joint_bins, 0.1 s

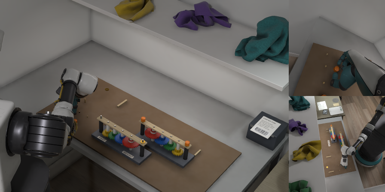R joints 50 -8 49 20 -68 -35, 656 -66 10, -7 8 -99, 78 62 0, 16, tips 18 25 106, 17 68 108, 6 43 74, -10 40 66, -21 39 60. Torso joints 308. Base. Camera -861 -511 1263, 80 7 -60, 13 -99 5

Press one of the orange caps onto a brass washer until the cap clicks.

128 128 128 128 128 128 43 128 128 128 128 128 128 128 128 128 128 128 128 128 128 128 128 128 128 128
